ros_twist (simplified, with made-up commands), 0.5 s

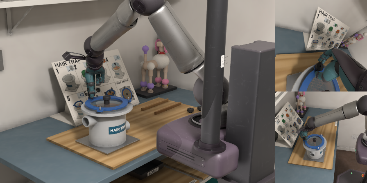R 579 93 194, -2 0 -100, 83 -56 -2, 35, tips 15 22 124, 23 71 125, 6 72 126, -10 41 64, -22 40 58. Base. Camera -713 1014 685, 71 -64 -29, -67 -74 0

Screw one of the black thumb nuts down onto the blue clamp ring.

twist: {linear: {x: 0.001, y: 0.002, z: -0.001}, angular: {x: -0.01, y: -0.01, z: 1.13}}
gripper: {position: 0.035}
thumb: {thumb_x: 0.000, thumb_y: 0.000, thumb_z: 0.000}
index: {index_x: 0.000, index_y: 0.000, index_z: 0.000}
middle: {middle_x: 0.000, middle_y: 0.000, middle_z: 0.000}
ring: {ring_x: 0.000, ring_y: -0.002, ring_z: 0.003}
little: {little_x: 0.001, little_y: -0.002, little_z: 0.003}
cmd_vel: {linear: {x: 0.000, y: 0.000}, angular: {z: 0.000}}
